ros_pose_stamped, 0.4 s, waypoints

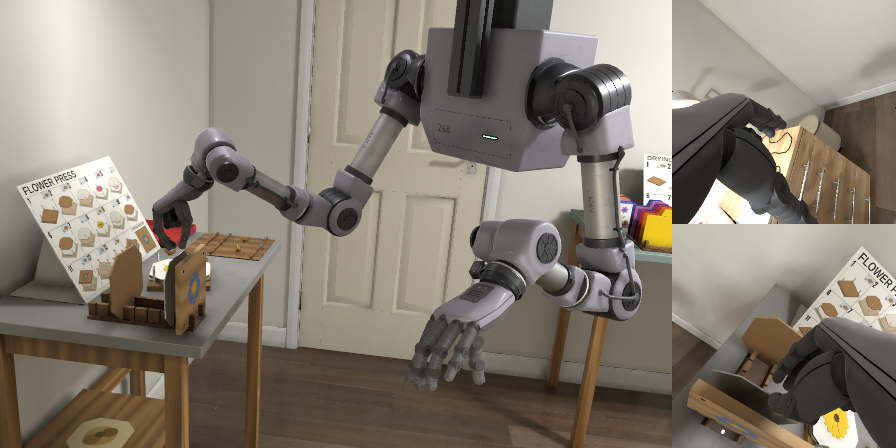R 539 -366 182, -9 8 -99, 72 -69 -12, 10, tips 15 34 124, 22 59 125, 5 59 125, -11 40 66, -27 37 59. L 420 325 180, 23 18 -96, -97 9 -22, 96, tips 15 12 123, 26 -105 124, 5 -106 125, -16 -106 122, -40 -102 103. Base. Camera 1008 841 606, -57 -77 -28, -81 58 6
right_pose: {position: {x: 0.5392, y: -0.3662, z: 0.1816}, orientation: {x: -0.918, y: -0.393, z: 0.025, w: 0.052}}
right_gripper: {position: 0.0104}
right_thumb: {thumb_x: 0.0150, thumb_y: 0.0336, thumb_z: 0.1243}
right_index: {index_x: 0.0215, index_y: 0.0591, index_z: 0.1253}
right_middle: {middle_x: 0.0050, middle_y: 0.0590, middle_z: 0.1250}
right_ring: {ring_x: -0.0113, ring_y: 0.0399, ring_z: 0.0660}
right_little: {little_x: -0.0270, little_y: 0.0374, little_z: 0.0594}
left_pose: {position: {x: 0.4197, y: 0.3249, z: 0.1798}, orientation: {x: -0.675, y: 0.722, z: -0.015, w: 0.148}}
left_gripper: {position: 0.0960}
left_thumb: {thumb_x: 0.0150, thumb_y: 0.0120, thumb_z: 0.1231}
left_index: {index_x: 0.0259, index_y: -0.1054, index_z: 0.1244}
left_middle: {middle_x: 0.0050, middle_y: -0.1062, middle_z: 0.1253}
left_ring: {ring_x: -0.0161, ring_y: -0.1063, ring_z: 0.1217}
left_little: {little_x: -0.0397, little_y: -0.1020, little_z: 0.1032}
base: {forward: 0.0000, left: 0.0000, turn_left: 0.000}

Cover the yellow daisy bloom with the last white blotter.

right_pose: {position: {x: 0.5387, y: -0.3640, z: 0.1749}, orientation: {x: -0.917, y: -0.393, z: 0.023, w: 0.056}}
right_thumb: {thumb_x: 0.0148, thumb_y: 0.0338, thumb_z: 0.1245}
right_index: {index_x: 0.0215, index_y: 0.0590, index_z: 0.1253}
right_middle: {middle_x: 0.0050, middle_y: 0.0589, middle_z: 0.1250}
right_ring: {ring_x: -0.0113, ring_y: 0.0404, ring_z: 0.0663}
right_little: {little_x: -0.0270, little_y: 0.0379, little_z: 0.0598}
left_pose: {position: {x: 0.4192, y: 0.3244, z: 0.1797}, orientation: {x: -0.675, y: 0.723, z: -0.016, w: 0.148}}
base: {forward: 0.0001, left: 0.0002, turn_left: 0.000}
